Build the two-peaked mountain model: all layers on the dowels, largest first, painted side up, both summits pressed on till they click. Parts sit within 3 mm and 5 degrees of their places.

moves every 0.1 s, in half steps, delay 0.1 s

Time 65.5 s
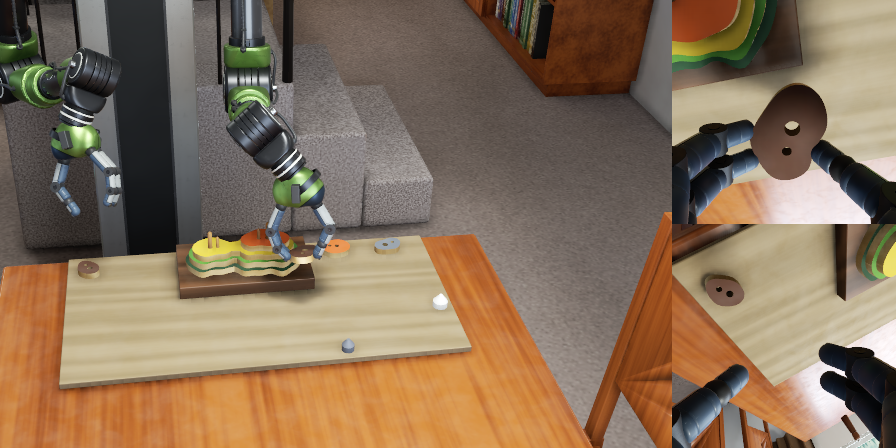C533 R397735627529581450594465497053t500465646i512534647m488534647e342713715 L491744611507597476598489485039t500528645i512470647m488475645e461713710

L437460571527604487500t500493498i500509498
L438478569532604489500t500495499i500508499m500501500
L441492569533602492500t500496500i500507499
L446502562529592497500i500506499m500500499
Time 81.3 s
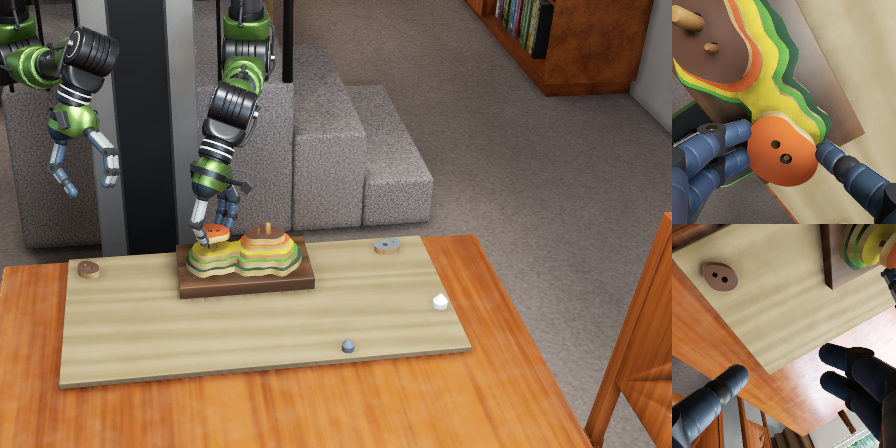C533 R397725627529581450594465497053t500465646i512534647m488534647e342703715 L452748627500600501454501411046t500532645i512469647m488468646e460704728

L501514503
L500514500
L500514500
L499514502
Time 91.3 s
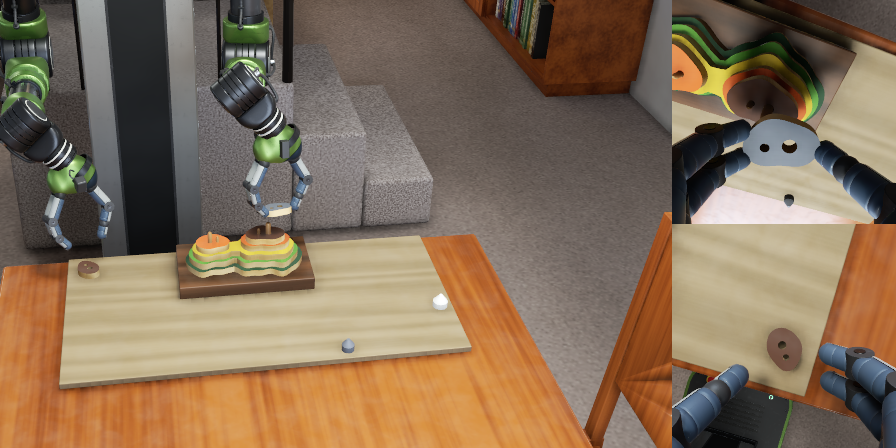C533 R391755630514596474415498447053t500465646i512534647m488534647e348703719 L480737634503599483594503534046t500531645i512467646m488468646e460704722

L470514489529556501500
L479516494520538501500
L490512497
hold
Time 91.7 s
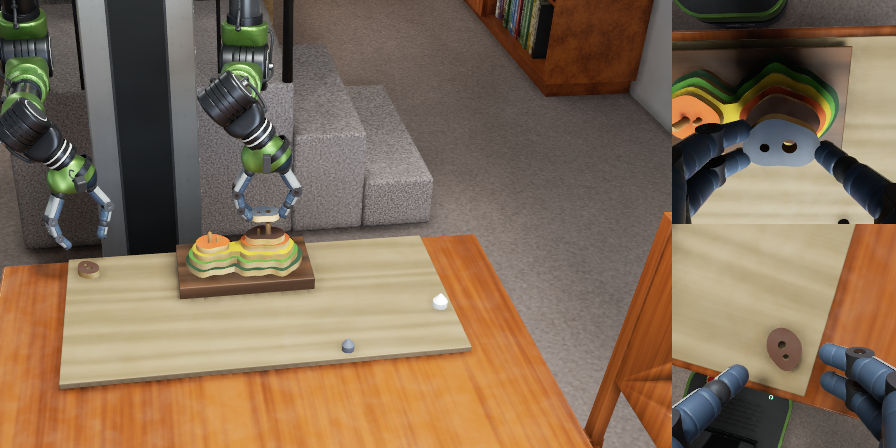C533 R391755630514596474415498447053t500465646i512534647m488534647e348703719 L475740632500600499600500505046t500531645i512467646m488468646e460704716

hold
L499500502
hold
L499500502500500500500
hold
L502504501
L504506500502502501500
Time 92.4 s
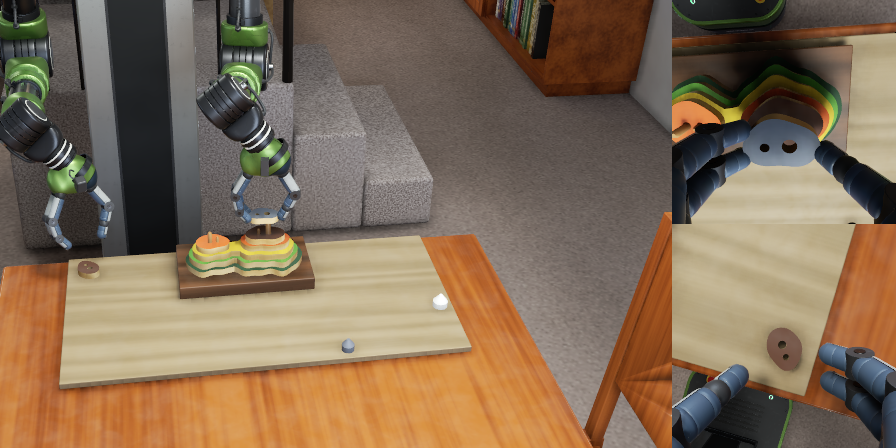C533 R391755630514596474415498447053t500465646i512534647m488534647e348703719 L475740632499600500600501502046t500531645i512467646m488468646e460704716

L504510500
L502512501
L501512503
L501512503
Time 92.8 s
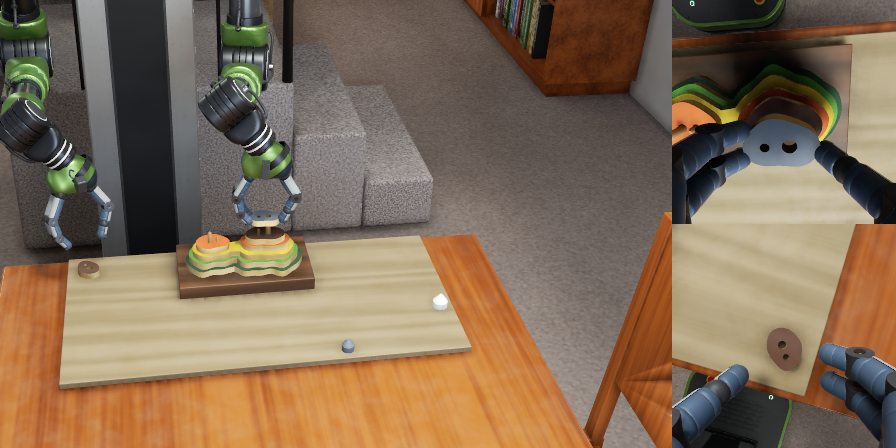C533 R391755630514596474415498447053t500465646i512534647m488534647e348703719 L476742632499600501600501502046t500531645i512467646m488468646e460704715

L501512503
L499512502
L499512502
L499512502
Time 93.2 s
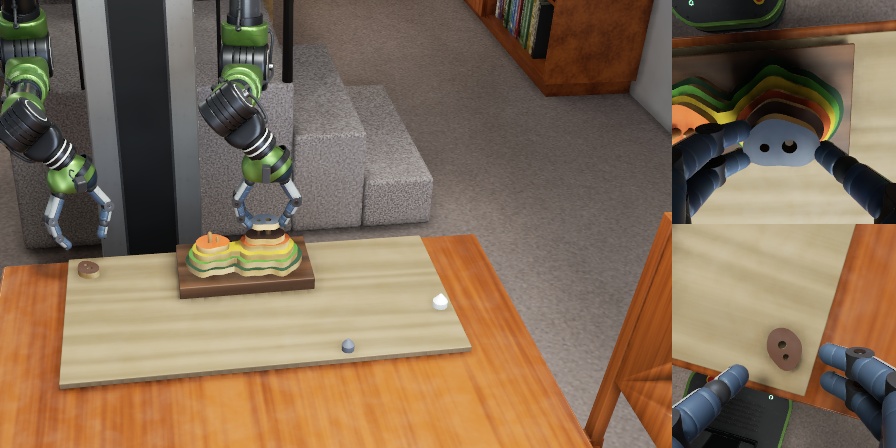C533 R391755630514596474415498447053t500465646i512534647m488534647e348703719 L476744632499600501600501502046t500531645i512467646m488468646e460704716

L499512502
L499512502
L499512502
L499512502
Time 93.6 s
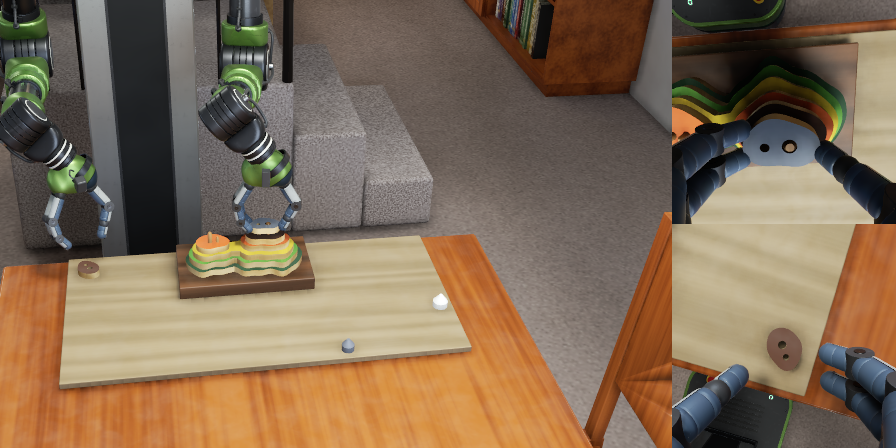C533 R391755630514596474415498447053t500465646i512534647m488534647e348703719 L476746632499600501600501502046t500531645i512467646m488468646e460704716

hold
hold
hold
hold
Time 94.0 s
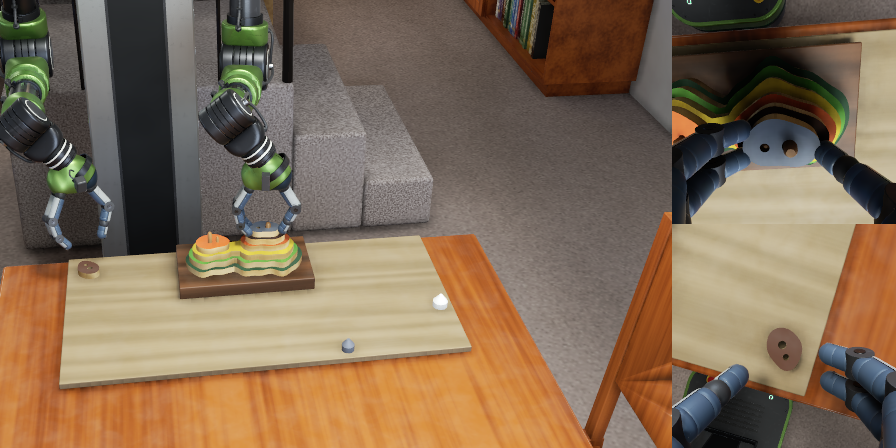C533 R391755630514596474415498447053t500465646i512534647m488534647e348703719 L476748632499600501600501502046t500531645i512468646m488468646e460704716

R501508498507500504500 L502500501t500491499i500509499m500508499
R503518495514500507500 Lt500497500i500503500m500503500
R508536488527500514500 Lt500501500i500499500m500499500
R511550483536500518500 Lt500502500i500498500m500498500
R511558483537500519500 L499494502t500503500i500497500m500497500
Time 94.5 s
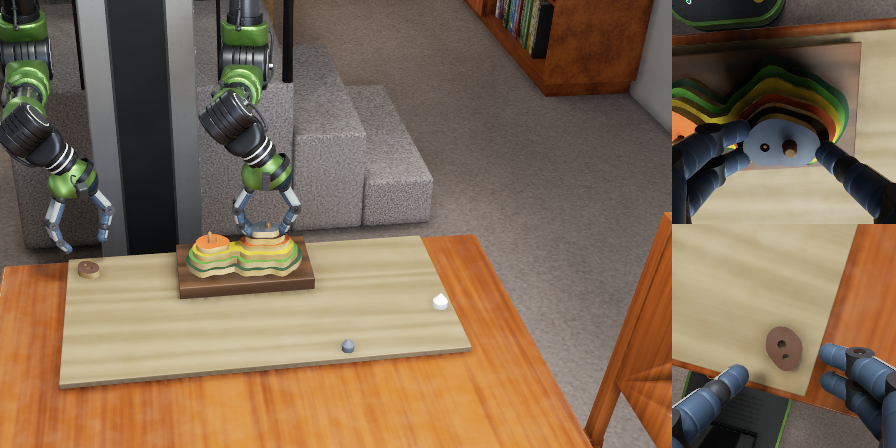C533 R391757629510597480415498447053t500465646i512534647m488534647e349704714 L476748632499600501600501502048t500532645i512467647m488468647e460704716

R507556486532500516500 L499488502t500504500i500496500m500496500
R505548494521500511500 L499474502t500508500i500493500m500493500
R503536499t500504500i500495500m500496500 L501464503t500496500i500505500m500504500
R499522502t500505500m500495500 L510456503496502500500t500495500i500505500m500505500
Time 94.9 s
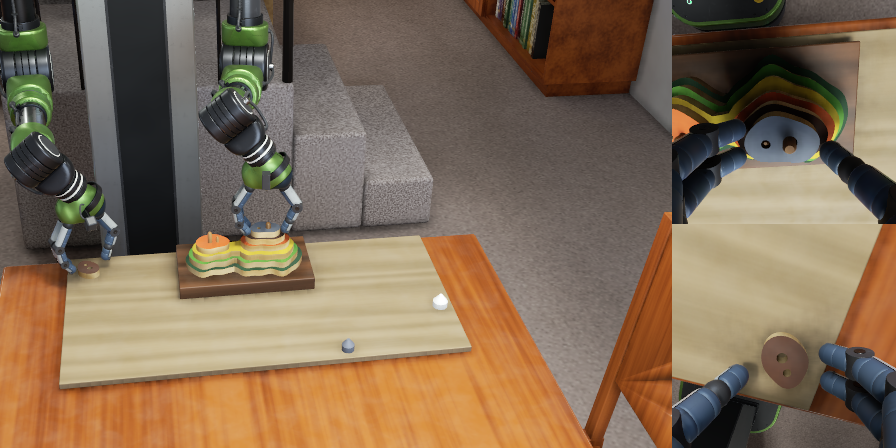C533 R392766627501600498415500447053t500465646i512534647m488534647e352704702 L476746632499600501600501502057t500537645i512462647m488464647e460704716

R499510502t500509500i500491500m500491500 L522454500490504497500t500495500i500505500m500505500
Rt500505500i500494500m500495500 L548458498481510493500t500496500i500505500m500505500
Rt500505500i500494500m500495500 L571466493475516487500t500499500i500502500m500501500
Rt500505500i500494500m500495500 L582476492471518486500t500494499i500505499m500504499
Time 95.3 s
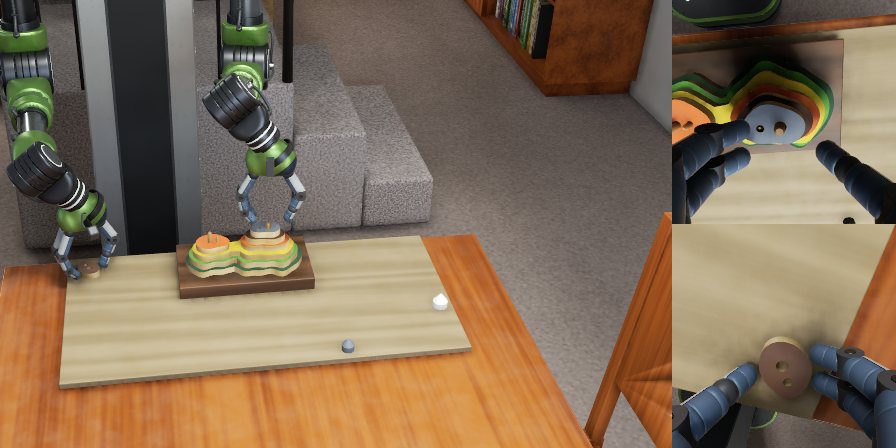C533 R392769627500600500415500447038t500472646i512527647m488527647e353704700 L479740631500600497600500500048t500532645i512467647m488468647e460704717

Rt500505500i500494500m500495500 L578484492473518486500t500499500i500501500m500501500
Rt500501500i500499500m500495500 L554490496480512490500t500494499i500505499m500505499
Rt500503499i500497499m500498499 Lt500501500i500501500m500501500
Rt500508497i500493497m500495498 Lt500496500i500503500m500503500
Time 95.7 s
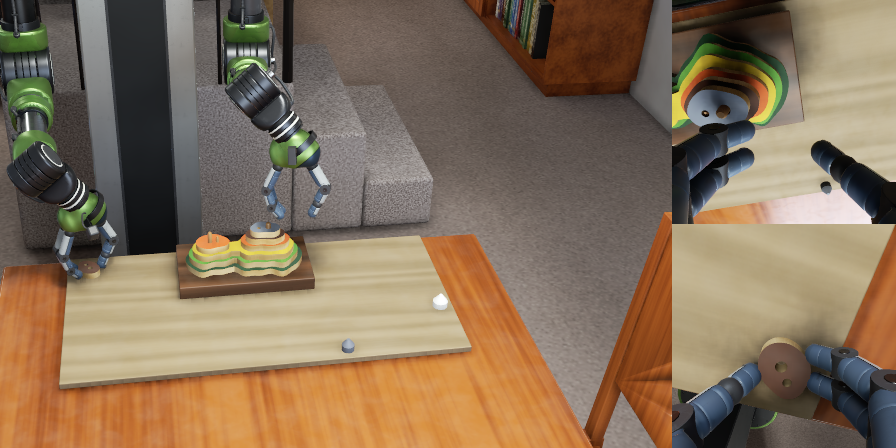C533 R392769627500600500415500447033t500474646i512524648m488524647e353704700 L491737630506598483599493491041t500529645i512471646m488471646e460704724

Rt500514495i500489496m500492497 Lt500502501i500500501m500499501
Rt500515495i500488496m500490497 L502498501t500502501
Rt500513496 L502498501498500499500i500499500
Ri500488497
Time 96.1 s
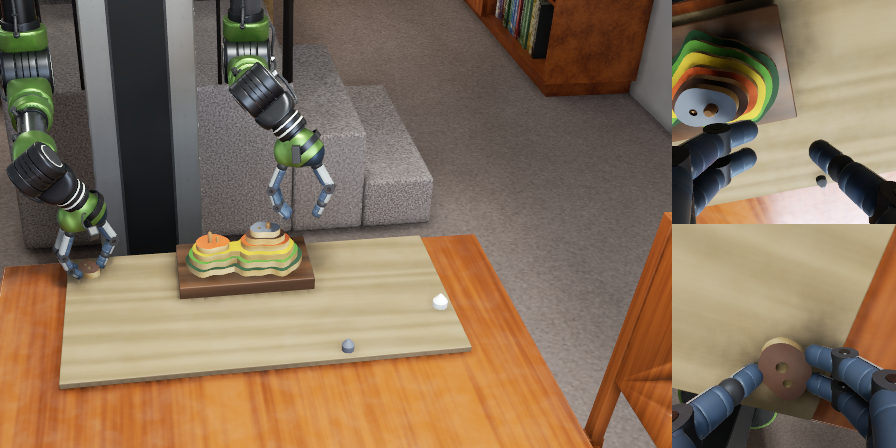C533 R392769627500600500415500447030t500476645i512524647m488523646e353704700 L492737630507598481599491490039t500528645i512472647m488472647e460704725

hold
hold
hold
hold
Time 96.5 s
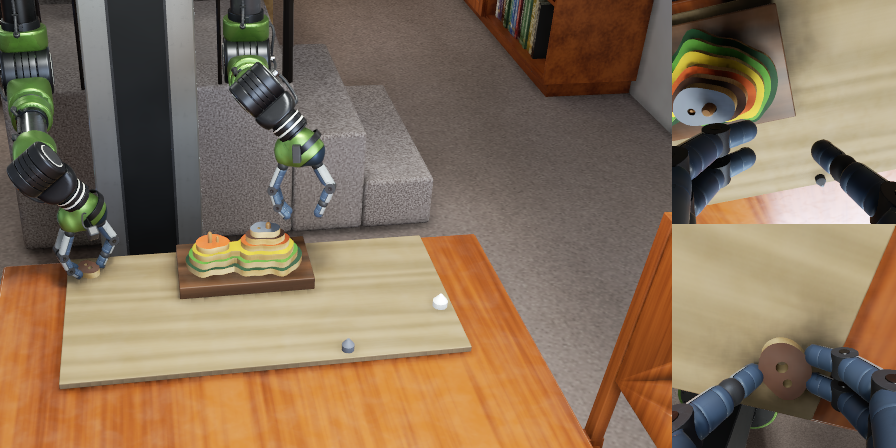C533 R392769627500600500415500447030t500476645i512524647m488523646e353704700 L492736629507598480599491490041t500529646i512472646m488472647e460704725

L499500502
hold
L501500503
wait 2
R499496502 L512504499497502496500
R499490502 L528508494494506495500
R499480502 L556518486490512488500
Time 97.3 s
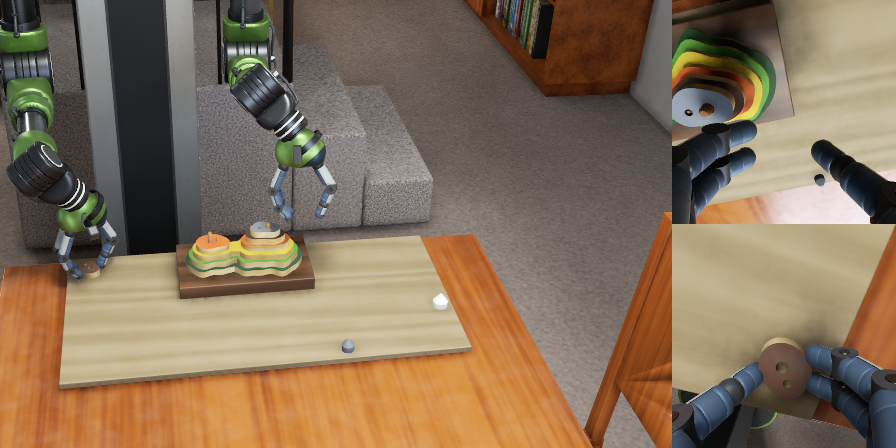C533 R392769627500600500415500447030t500476645i512524647m488523646e353704700 L493737629508598480599490490041t500529646i512472646m488472647e460704726

R502470501500498500500 L583524477486518484500
R506464501496488498500 L609532470488524480500
R513462502490476497500 L627538466492528480500
R521464504480456495500 L638540462497530479500
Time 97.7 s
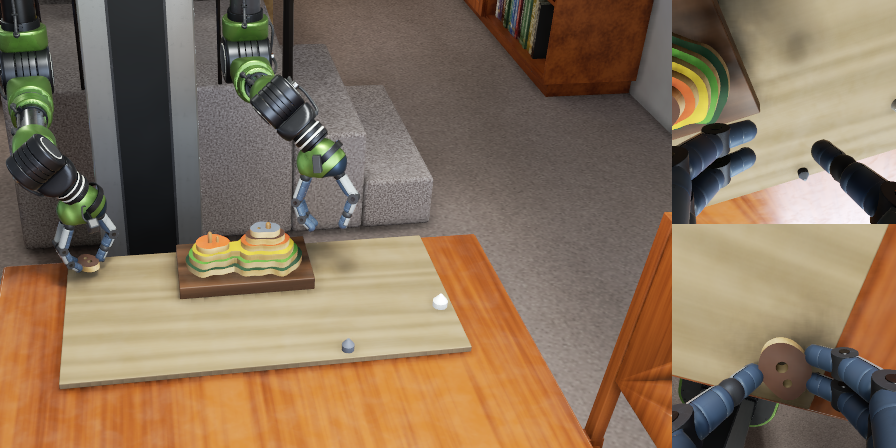C533 R393765627501600499417500444030t500476645i512524647m488523646e353704700 L506741625513596473596482481041t500529646i512472646m488472647e460704726

R529470506472438493500 L642540460501530480500
R536474505464422491500 L644540459502530479500
R542476506459412493500 L644538459504528479500
R546478507454406494500 L642538460504528479500
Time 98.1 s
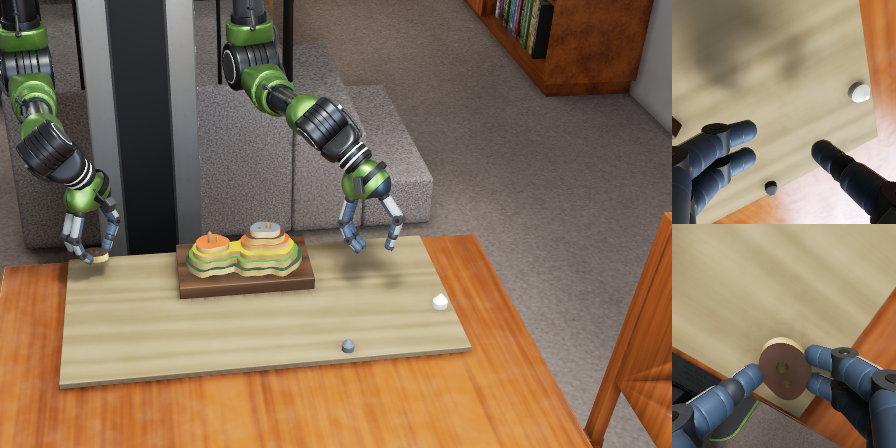C533 R397760627507599485439492421030t500476645i512524647m488523646e352704702 L528748619518594472590473465041t500529646i512472646m488472647e463704719

R548478506452404498500 L636536461505528480500
R548478506453402503500 L620532467505524482500
R549478505454400511500 L599524474503520486500
R552476504456398516500 L564516485501512489500
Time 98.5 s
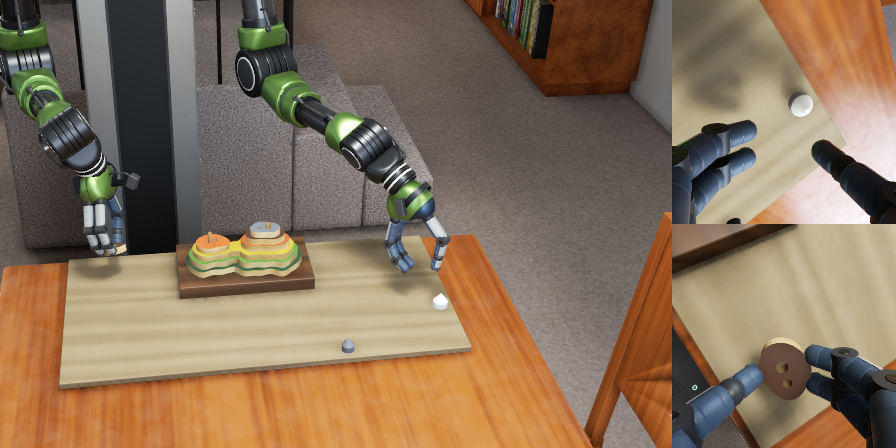C533 R405757627521592468485470406030t500476645i512524647m488523646e351704705 L549754613522593472581466452041t500529646i512472646m488472647e471702709

R554474505457396523500 L533506492
R556474504459394528500
R556474504460394534500
R556474504463394537500
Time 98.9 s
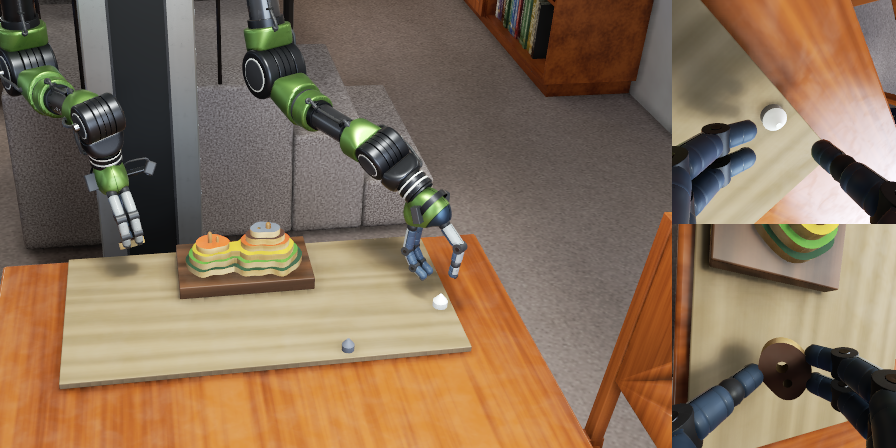C533 R414753627531587461540451423030t500476645i512524647m488523646e352704705 L555755612524593471578464449041t500529646i512472646m488472647e475701705

R557474502464396540500
R557472502468396542500
R557472502469396543500
R558472500471396544500
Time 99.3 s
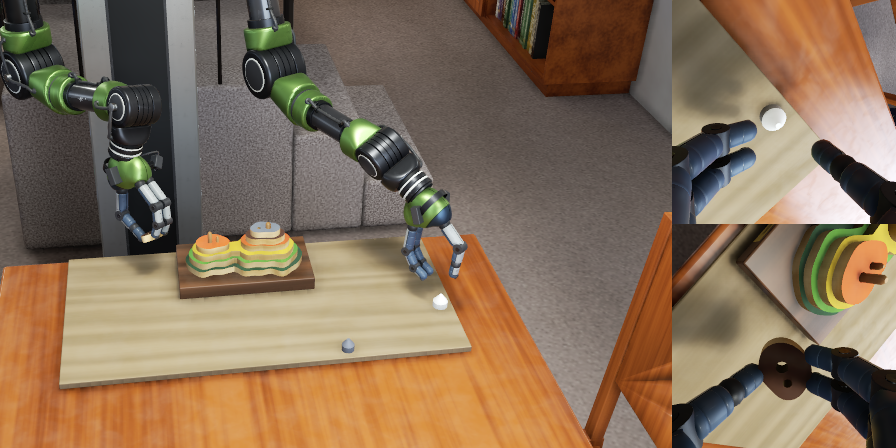C533 R423749628535586463583453469030t500476645i512524647m488523646e355704701 L555755612525593471578463449041t500529646i512472646m488472647e475701705

R557472502471396544500
R555474501473396545500
R555474501477396545500
R554474500484396546500
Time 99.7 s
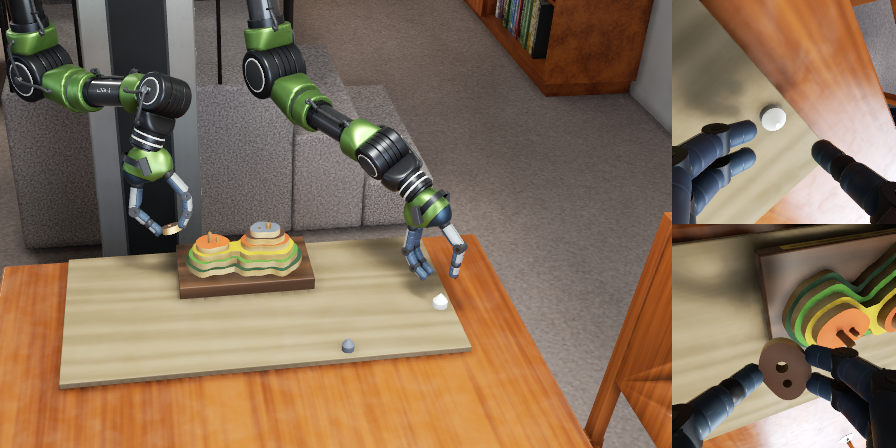C533 R432745628533589469593474526030t500476645i512524647m488523646e360704699 L555755612525593471578463449041t500529646i512472646m488472647e475701705

R554476500492398547500
R552480499498400548500
R550482498505400547500
R550488498509400545500
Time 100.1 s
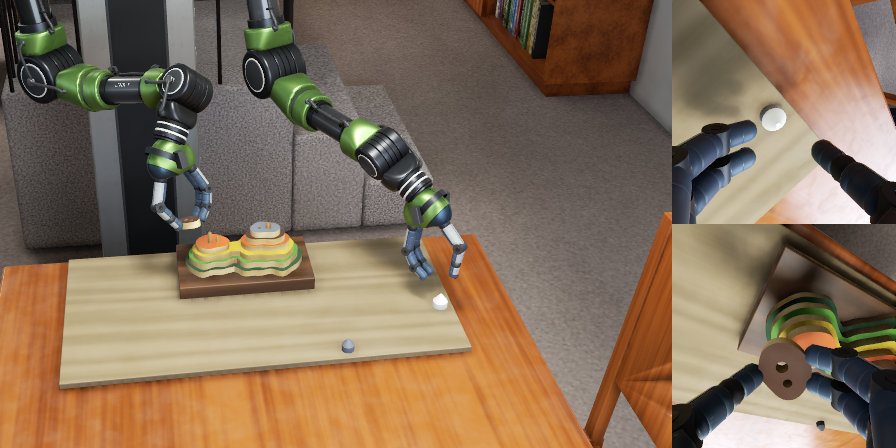C533 R441742628524595481568497573030t500476645i512524647m488523646e366703696 L555755612525593471578463449041t500529646i512472646m488472647e475701705

R547494499512402542500
R544500498513410536500
R537506498514422530500
R528512498512442520500
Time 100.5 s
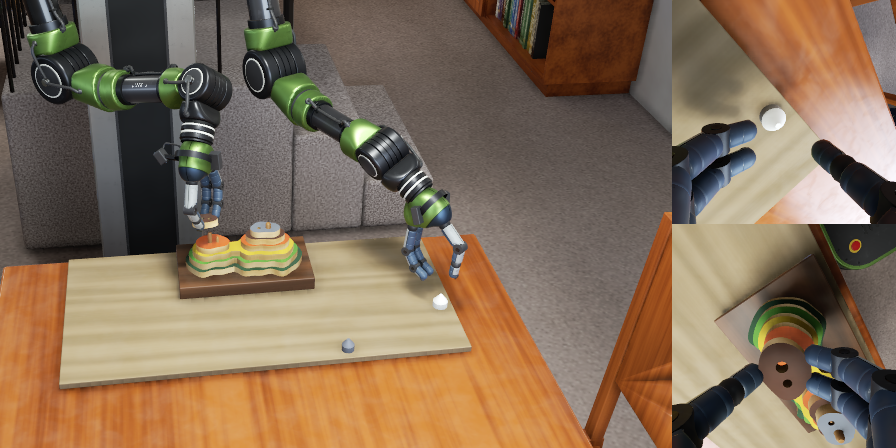C533 R449741628507600496523502597030t500476645i512524647m488523646e374700692 L555755612525593471578463449041t500529646i512472646m488472647e475701705

R518514500507462513500
R508512502504480506500
hold
hold
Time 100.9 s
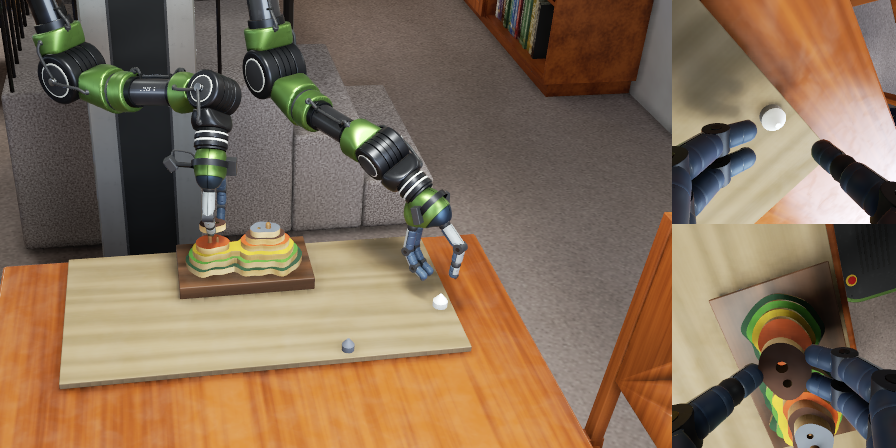C533 R452743628500600501502499600030t500476645i512524647m488523646e378699689 L555755612525593471578463449041t500529646i512472646m488472647e475701705

R497498501501498498500
R497498501
hold
hold
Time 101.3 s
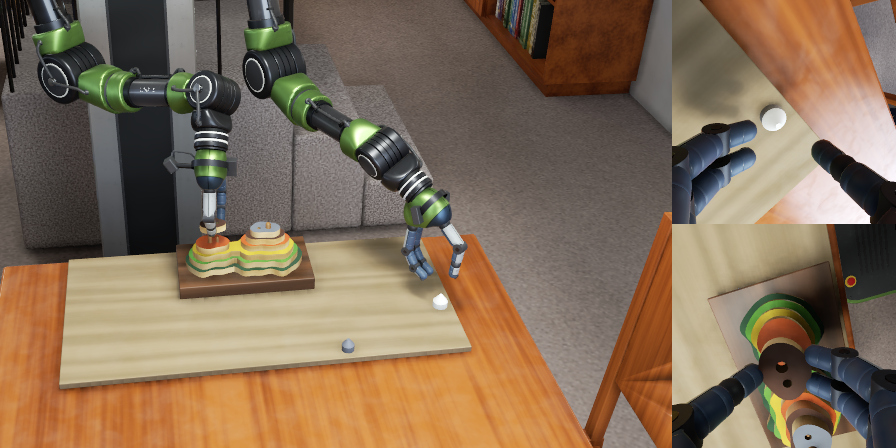C533 R452744628500600501501499600030t500476645i512524647m488523646e378699689 L555755612525593471578463449041t500529646i512472646m488472647e475701705

hold
hold
hold
L496496503
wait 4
R497502501500502500500
R496504503501502503500
R496508503
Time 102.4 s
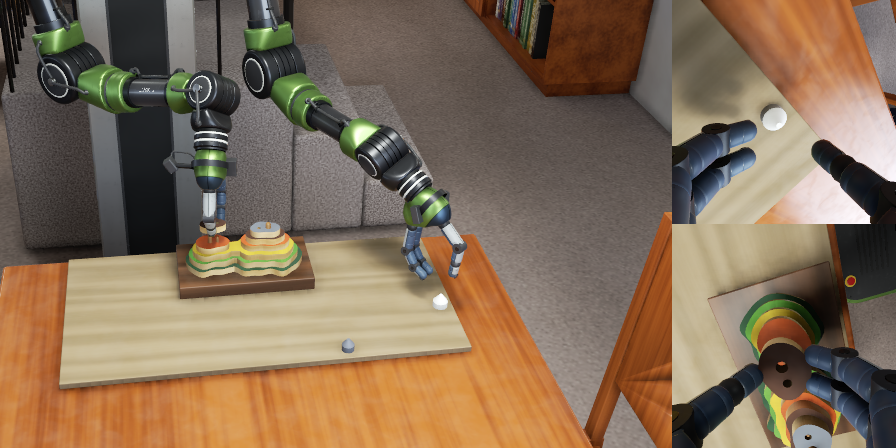C533 R452744628500600502501498600030t500476645i512524647m488523646e378699689 L555755612525593471578463449041t500529646i512472646m488472647e475701705

R496510503
R497512501
R497512501
R497512501
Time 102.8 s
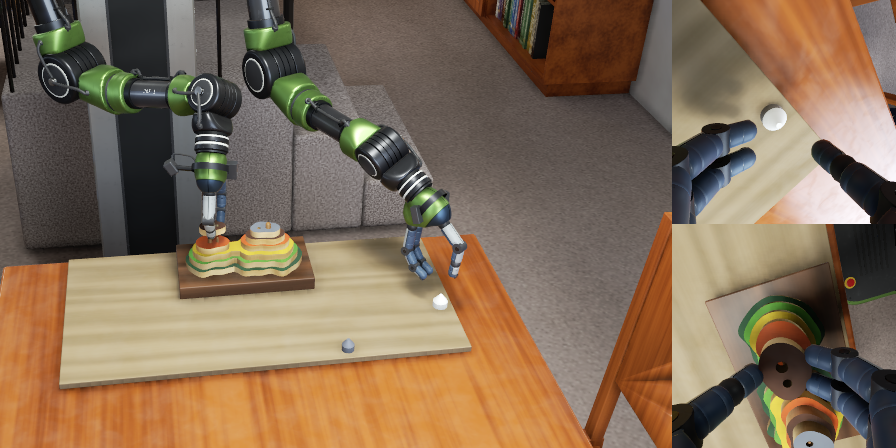C533 R451745628499600502502498600030t500476645i512524647m488523646e378699689 L555755612525593471578463449041t500529646i512472646m488472647e475701705

R497512501
R497512501
R499512502
R498512504
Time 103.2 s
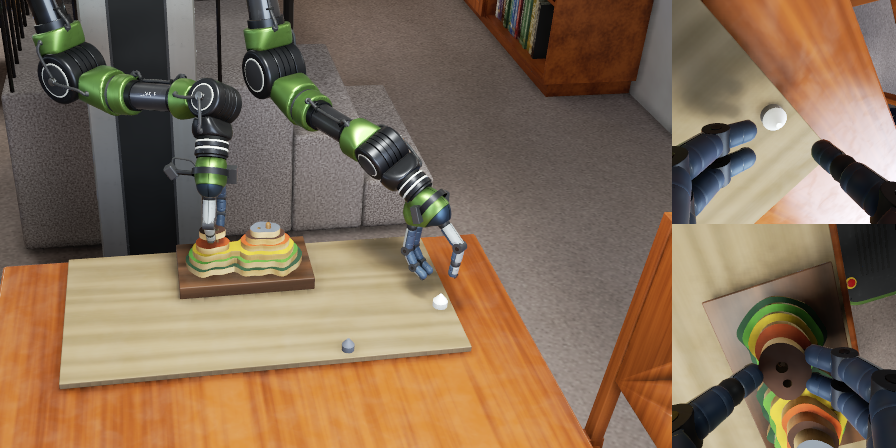C533 R451747628499600502502498600030t500476645i512524647m488523646e378699689 L555755612525593471578463449041t500529646i512472646m488472647e475701705

R498512504
R496512503
R497512501
hold
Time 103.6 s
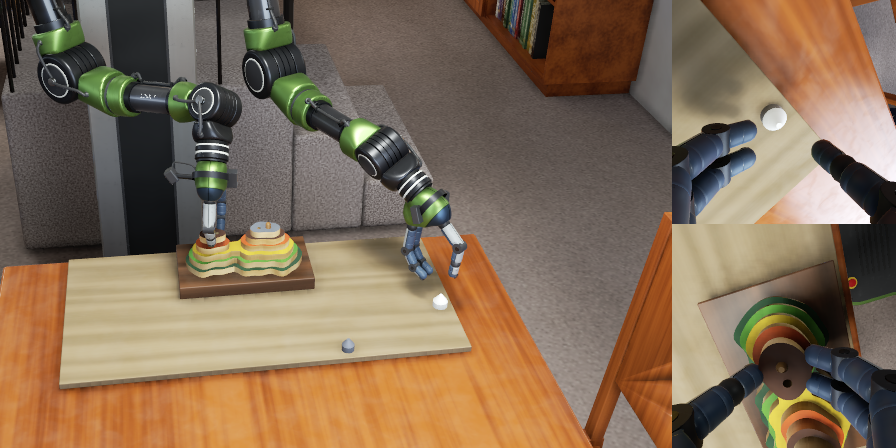C533 R451750628499600502502498600030t500476645i512524647m488523646e378699689 L555755612525593471578463449041t500529646i512472646m488472647e475701705

hold
hold
hold
R499500502t500509498i500491498m500492498 L499502497504500504500
Rt500503499i500497499m500497499 L502510496511500510500
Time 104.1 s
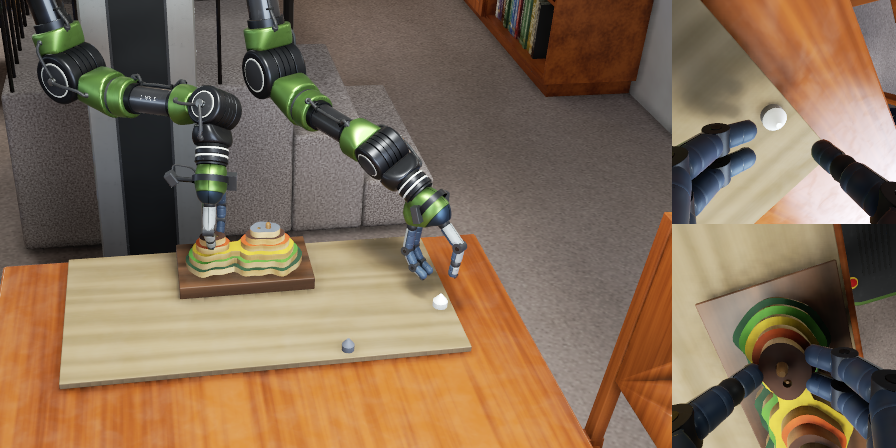C533 R451751628499600502502498600030t500476645i512524647m488523646e378699689 L555755612525593471578463449041t500529646i512472646m488472647e475701705

Rt500499500i500501500m500501500 L505520489522500518500
R497498501t500498500i500502500m500502500 L510532485531502527500
R497492501t500497500i500503500m500503500 L511540483537502532500
R497486501t500496500i500504500m500504500 L511544483537502532500
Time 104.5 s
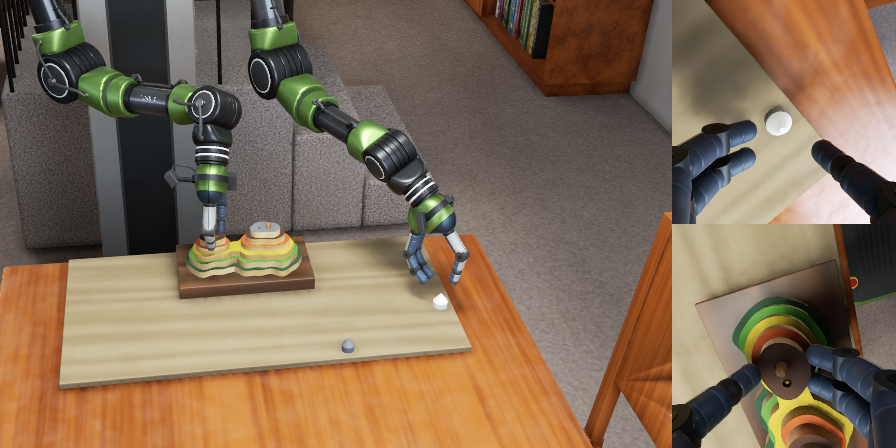C533 R451751628499600502502498600034t500474645i512525647m488524646e378699689 L556758611517596480580475446041t500529646i512472646m488472647e480698699

R497472501t500494500i500506500m500507500 L506542488530500524500
R494460504499502497500 L504538493522500518500
R479452503495504493500 L499532497
R457452505488508487500 L497524501t500495500i500504500m500505500
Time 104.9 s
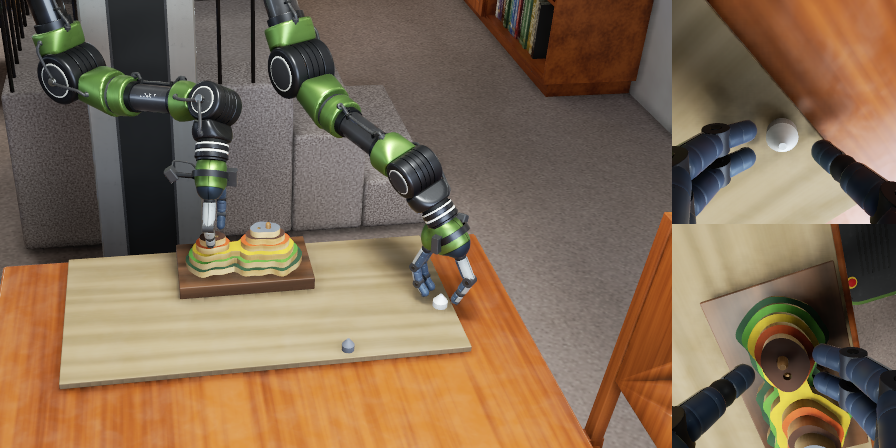C533 R451748628499600502502498600043t500469645i512530647m488529647e378699689 L557765609503600496582495443041t500529646i512472646m488472647e489691687

R421458505479516480500 Li500505500
R390466505472522472500 Lt500495500i500508500m500506500
R363474505469526469500 L497500501t500495500i500505500m500506500
R354478505471528469500 Lt500495500i500505500m500506500
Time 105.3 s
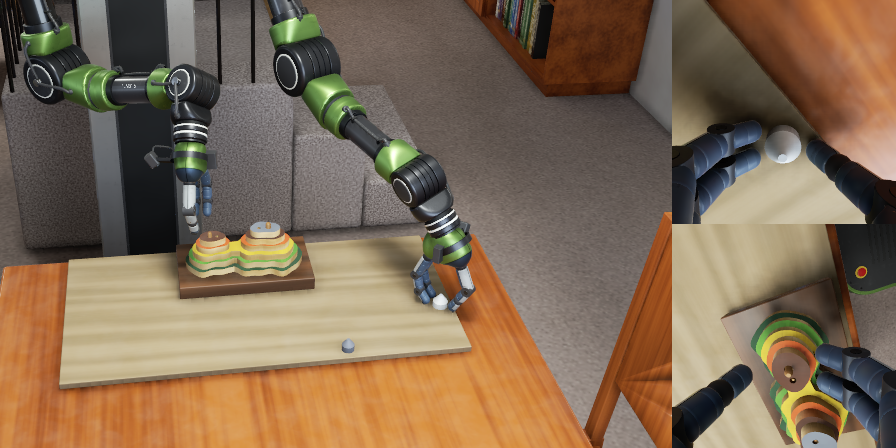C533 R442741628509599493509506599047t500468645i512532647m488532647e367702695 L557769608500600500582500443032t500525646i512476646m488476647e491689684

R366482504478526478500 Lt500495500i500505500m500506500
R388486504487522487500 Lt500495500i500505500m500506500
R427492503492514494500 Lt500495500i500505500
R461496502496508498500 Lt500497499i500501499m500502499
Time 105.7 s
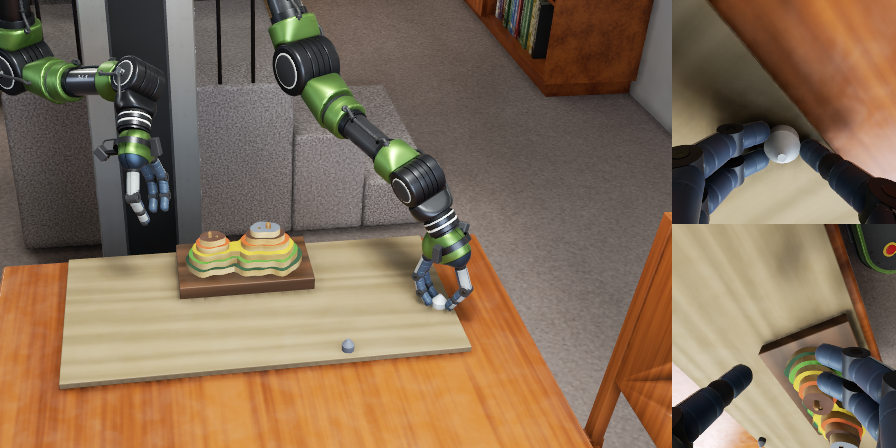C533 R422738628521595478524517596047t500468645i512532647m488532647e347704708 L557769608500600500582500443021t500520646i512481647m488483647e492689684

Lt500493497i500504498m500504498
Lt500490496i500508497m500507497
Lt500490496m500508497
Lt500490496i500509497m500508497
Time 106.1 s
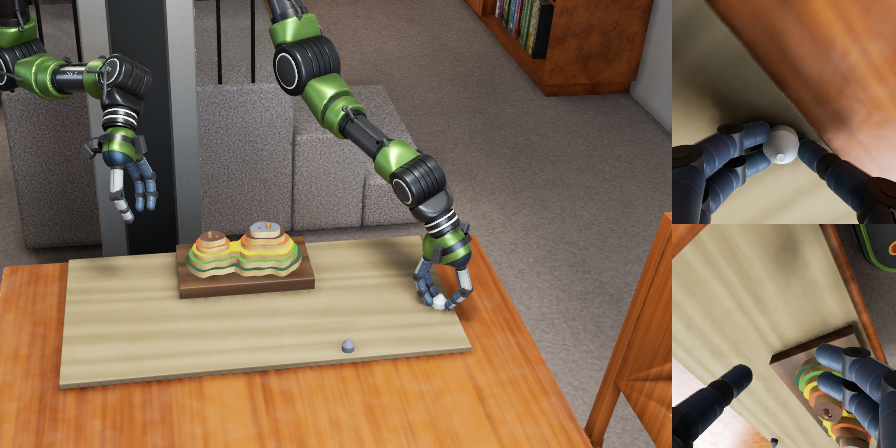C533 R417738627521595476528518594047t500468645i512532647m488532647e344704711 L557769608500600500582500443018t500518645i512482646m488484647e492689684

hold
L499498502t500491497i500509497
hold
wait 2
R484498501500504500500 L499494502
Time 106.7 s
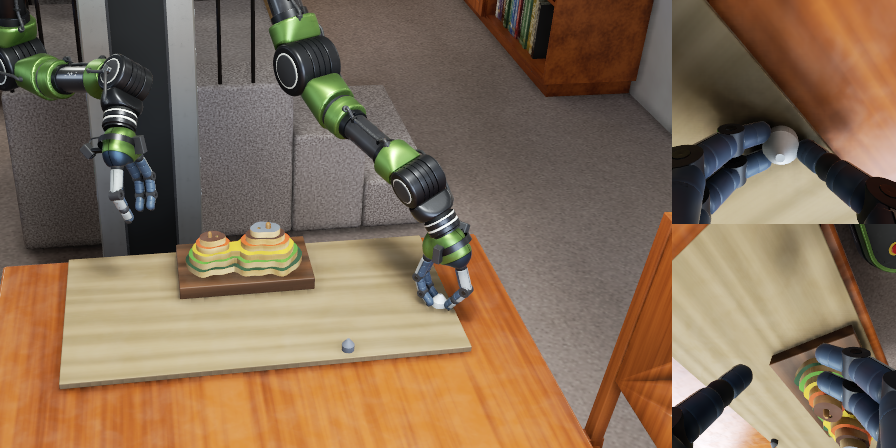C533 R417737628520595476528518594047t500468645i512532647m488532647e344704711 L557769608500600500582500443018t500517645i512482646m488484646e492689684

R466494501500508500500 L499488502
R435492501502516501500 L497478501
R410488501502522501500 L495466502
R398490502504526502500 L483458507496500498500
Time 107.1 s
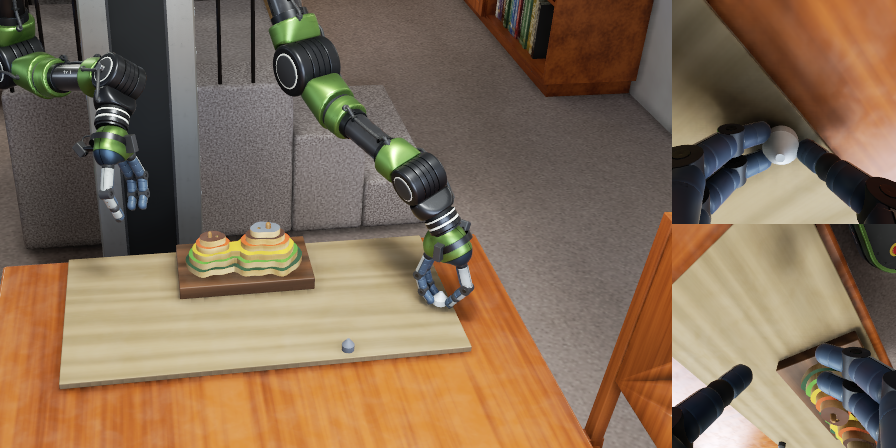C533 R411737627519595476532517593047t500468645i512532647m488532647e343703712 L557768608500600500582500443018t500517645i512482646m488484646e492689684

R405488501502524501500 L467452512494500495500
R434492502 L437450522488500489500
R462496503499510502500 L408450532482500487500
L380450542477500484500
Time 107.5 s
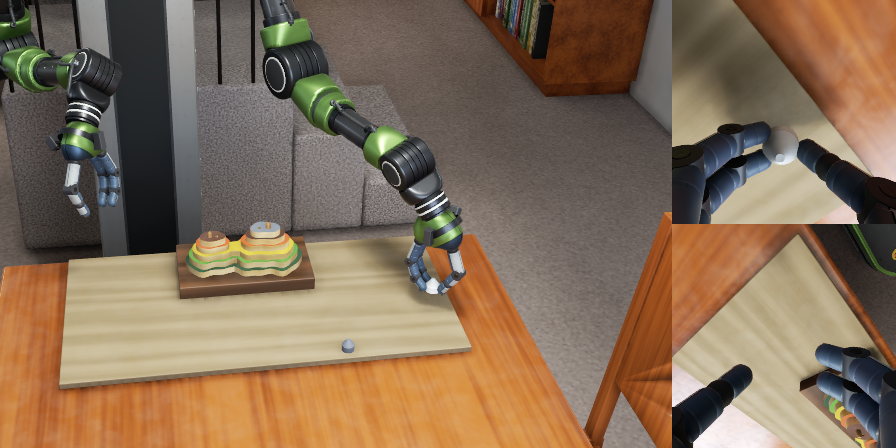C533 R398735627516595475543516589047t500468645i512532647m488532647e339702718 L552761610503600496582495443018t500517645i512482646m488484646e486693690

L362448547472500484500
L353448551471500486500
R497498501 L350446552474500489500
L349446551482502495500
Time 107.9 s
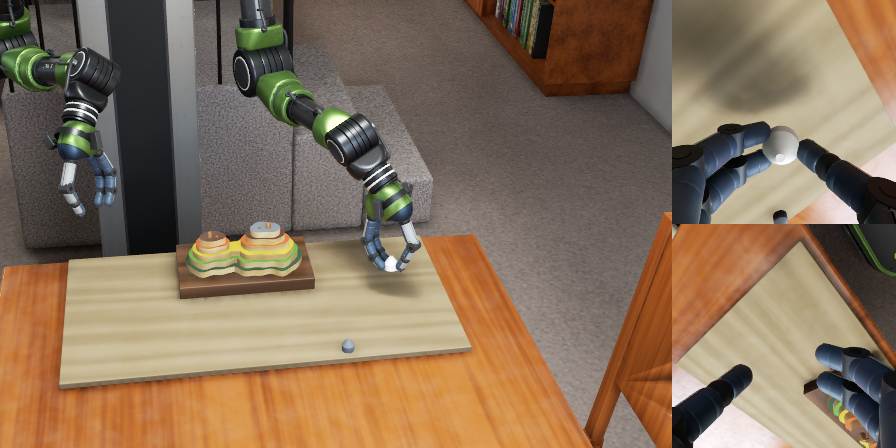C533 R397735627515595474544517588047t500468645i512532647m488532647e338702719 L531753616512598482581480445018t500517645i512482646m488484646e470702709

L350446549494502504500
L351448546509500509500
L352448544521500515500
L352454544530500515500
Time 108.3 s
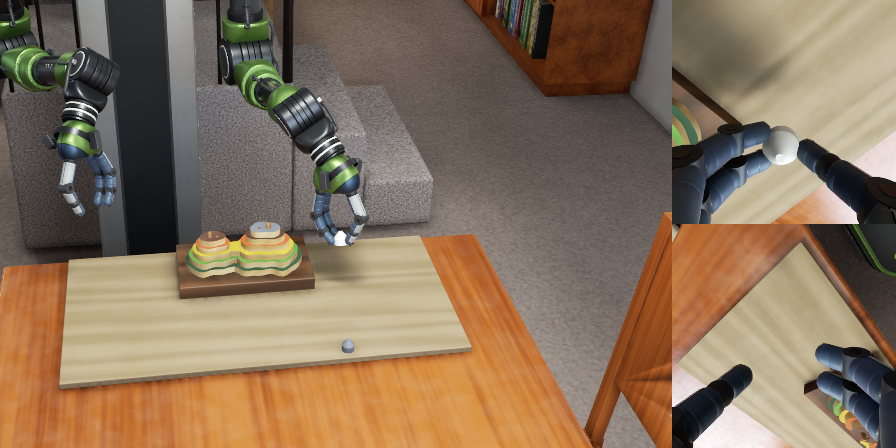C533 R397735627515595474544517588047t500468645i512532647m488532647e338702719 L508745623511597479581479445017t500517645i512482646m488484646e460704725

L354460545535500515500
L367474541534500513500
L385488536530500511500
L418502526523500507500
